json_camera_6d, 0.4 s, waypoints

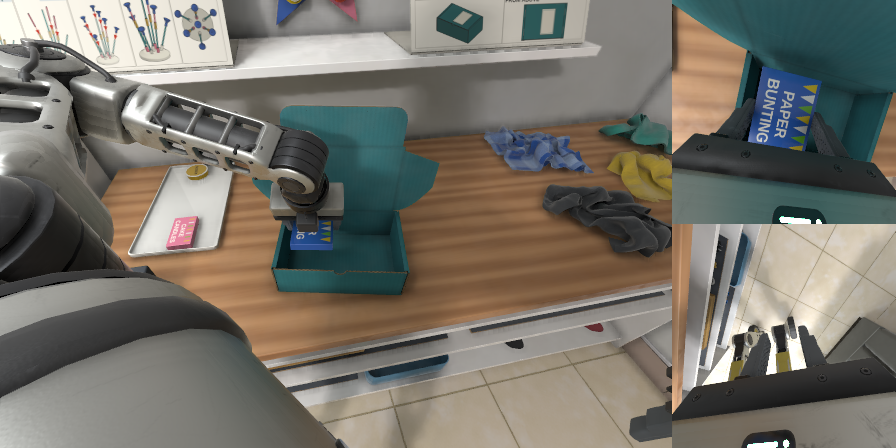R 343 227 285, 0 70 72, 76 47 -45, 40. L -44 -1 537, 0 35 94, 100 0 0, 76. Base. Head 40 46. Camera 502, 0 -69 -72
{"right": {"position": [0.343, 0.227, 0.285], "rotation": [0.647, -0.548, 0.530, 0.762, 0.465, -0.450], "gripper": 0.040}, "left": {"position": [-0.044, -0.001, 0.537], "rotation": [0.002, -0.936, 0.352, 1.000, 0.001, -0.004], "gripper": 0.076}, "base": [0.000, 0.000, 0.000], "head": [0.698, 0.804]}

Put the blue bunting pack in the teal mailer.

{"right": {"position": [0.343, 0.227, 0.285], "rotation": [0.648, -0.547, 0.530, 0.762, 0.466, -0.450], "gripper": 0.040}, "left": {"position": [-0.035, -0.001, 0.537], "rotation": [0.026, -0.939, 0.344, 1.000, 0.020, -0.022], "gripper": 0.076}, "base": [0.000, 0.000, 0.000], "head": [0.698, 0.804]}
